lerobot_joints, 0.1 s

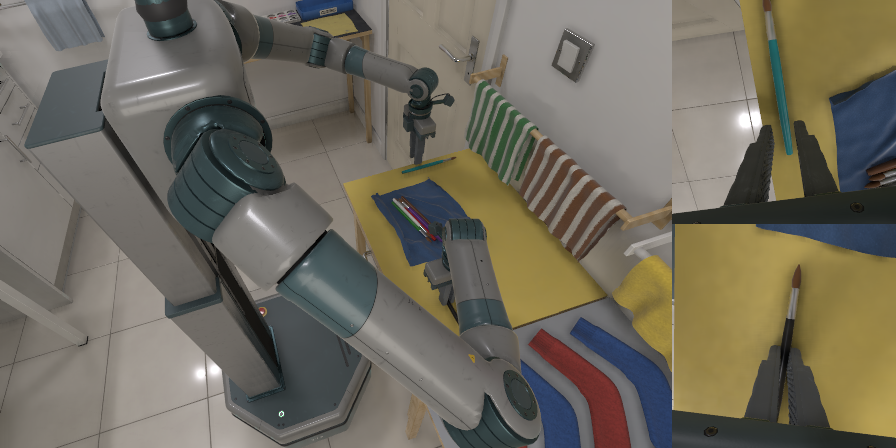R joints 44 44 -80 112 51 -81 -22, 455 -216 772, 0 0 -100, 100 0 0, 9. L joints 52 40 -72 93 61 -83 49, 588 256 817, 0 0 -100, -1 -100 0, 24. Torso joints 825. Base. Camera 132 -585 1641, 12 63 -77, 95 -30 -9
{"right_j1.pos": 43.6, "right_j2.pos": 43.6, "right_j3.pos": -79.7, "right_j4.pos": 111.5, "right_j5.pos": 50.6, "right_j6.pos": -81.3, "right_j7.pos": -22.0, "right_grip.pos": 7, "left_j1.pos": 51.6, "left_j2.pos": 40.3, "left_j3.pos": -72.3, "left_j4.pos": 93.3, "left_j5.pos": 60.7, "left_j6.pos": -83.0, "left_j7.pos": 49.5, "left_grip.pos": 19, "t1.pos": 825.1, "forward.pos": 0.0, "left.pos": 0.0, "turn_left.pos": 0.0}

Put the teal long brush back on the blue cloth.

{"right_j1.pos": 44.7, "right_j2.pos": 43.1, "right_j3.pos": -79.4, "right_j4.pos": 113.0, "right_j5.pos": 51.6, "right_j6.pos": -83.2, "right_j7.pos": -21.4, "right_grip.pos": 5, "left_j1.pos": 51.5, "left_j2.pos": 39.6, "left_j3.pos": -72.4, "left_j4.pos": 91.5, "left_j5.pos": 60.5, "left_j6.pos": -82.3, "left_j7.pos": 48.6, "left_grip.pos": 19, "t1.pos": 825.1, "forward.pos": 0.0, "left.pos": 0.0, "turn_left.pos": 0.0}
